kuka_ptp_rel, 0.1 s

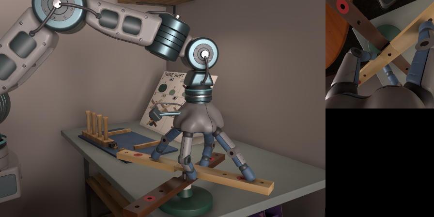R joints 91 -57 36 79 -2 64 -46, 445 -415 91, 2 1 -100, 97 24 2, 29, tips 0 -24 155, 119 0 141, 0 24 156, -121 0 141. Torso joints 542. Camera -59 -867 353, 65 74 -17, 75 -66 -1

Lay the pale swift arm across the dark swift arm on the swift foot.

PTP_REL {A1 0.05, A2 -0.03, A3 0.19, A4 0.18, A5 0.02, A6 -0.37, A7 -0.04}
GRIP(13.8)
